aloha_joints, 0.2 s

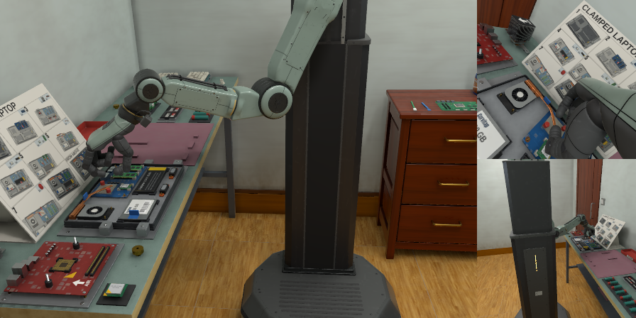R joints 64 21 88 -7 -73 10, 357 -581 67, -1 -1 -100, 28 -96 1, 7, tips 22 37 129, 24 75 131, 8 52 88, -13 49 79. Torso joints 671. Base. Camera 1442 -106 618, -90 -11 -41, -11 99 -4
[1.116, 0.373, 1.541, -0.124, -1.272, 0.168, 0.07, 0.022, 0.037, 0.129, 0.024, 0.075, 0.131, 0.008, 0.052, 0.088, -0.013, 0.049, 0.079, 0.671, 0.000, 0.000, 0.000]

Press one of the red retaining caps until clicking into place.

[1.095, 0.316, 1.659, -0.126, -1.338, 0.184, 0.07, 0.022, 0.037, 0.129, 0.024, 0.076, 0.131, 0.008, 0.053, 0.090, -0.013, 0.049, 0.079, 0.671, 0.000, 0.000, 0.000]
